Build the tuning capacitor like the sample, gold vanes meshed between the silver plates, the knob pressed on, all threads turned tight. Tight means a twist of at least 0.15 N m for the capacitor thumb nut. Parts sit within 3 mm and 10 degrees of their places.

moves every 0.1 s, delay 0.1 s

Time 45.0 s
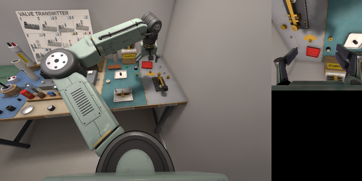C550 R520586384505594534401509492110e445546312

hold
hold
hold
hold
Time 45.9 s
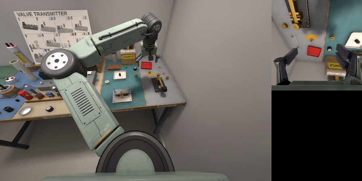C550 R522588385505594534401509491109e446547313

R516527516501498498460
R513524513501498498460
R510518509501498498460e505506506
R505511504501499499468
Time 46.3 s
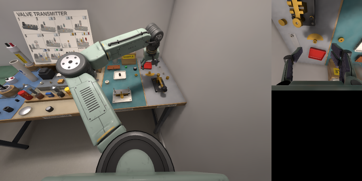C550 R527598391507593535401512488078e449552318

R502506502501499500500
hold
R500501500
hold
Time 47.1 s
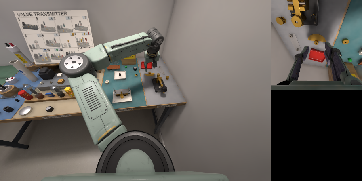C550 R528601392506594533402511487050e451553320

R504516513481502504500
R504518513480502504500
R503519511483502504500
R503520508487501503500
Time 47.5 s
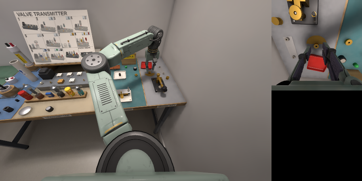C550 R530609397502600506401502488036e466558329

R502517504493500502500
R500513501e504503502
R499509500
R499505500
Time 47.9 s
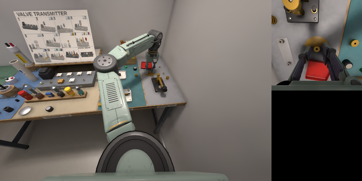C550 R530614398500600499401500488036e470560331

hold
R501501500
hold
R500500500
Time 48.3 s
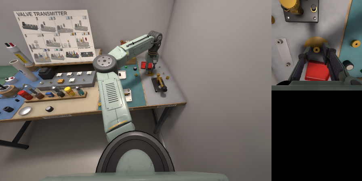C550 R530615398500600500401500488036e470561331

hold
hold
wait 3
R500500500500500500464
hold
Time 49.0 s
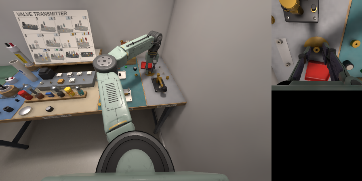C550 R530615398500600500401500488035e470560331

hold
hold
hold
hold
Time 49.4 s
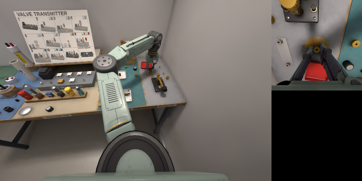C550 R530615398500600500401500488018e470560331

hold
hold
hold
hold
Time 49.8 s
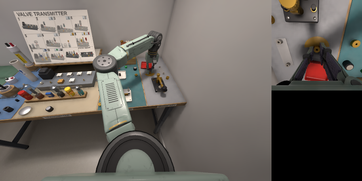C550 R530615398500600500401500488018e470560331

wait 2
R500490500
R499480500501503500500
R499470499503514499500
R498464498507526500500e489483491
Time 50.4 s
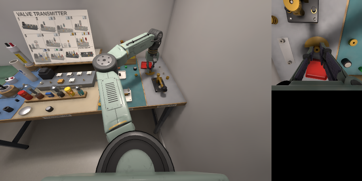C550 R530610398500600501400500492017e469558331

R495461495513533501500e478479485
R491461490518537502500e464481477
R485465483520539504500e456486471
R481471477518539507500e456489468
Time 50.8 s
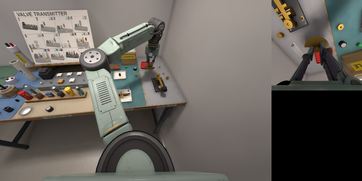C550 R527594395503598521409494540017e456550322

R476479471512540511500e460494469
R473486467505540514500e467497472
R470494464501541517500e470499472
R470498462500541518500e472502472
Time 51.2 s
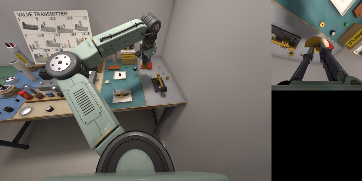C550 R517585382504594535449472581017e440548309

R470500462499541517500e473505472
R469500462498542517500e474508472
R470501463498541517500e477508472
R469501462497542518500e478507470
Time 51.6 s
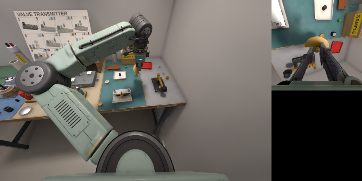C550 R504585366501594533513467593017e429551296

R470501463495541516500e481509472
R471501464491540514500e484507474
R472503465486539512500e488497474
R472505464482540509500e491491473
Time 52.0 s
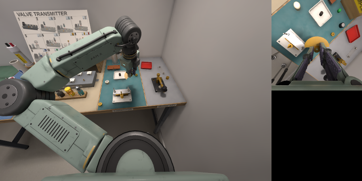C550 R491585350498596526570482570017e421553283

R473509465481540505500e492491472
R476513468483539502500e493494474
R483517477488532501500e494497480
R491518488494522500500e497498487
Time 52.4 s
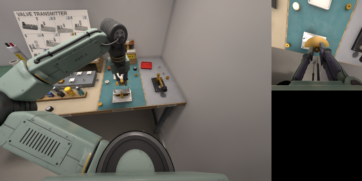C550 R481590336499600503597500522017e418550272

R496515496497511500500e499499494
R499509499499504500500
R500504500
hold
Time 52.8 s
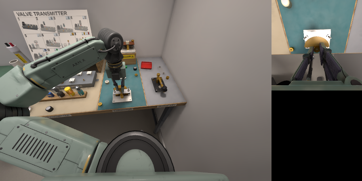C550 R479595334500600500600500507017e418550271

hold
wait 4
R500501501
R501502501
R501504500501500499500
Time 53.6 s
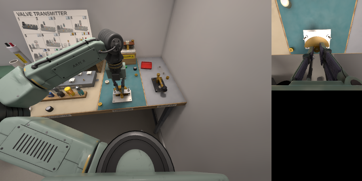C550 R479595335500600500600500507017e418551271

R501505500
R500506500
R500506500
R500505500
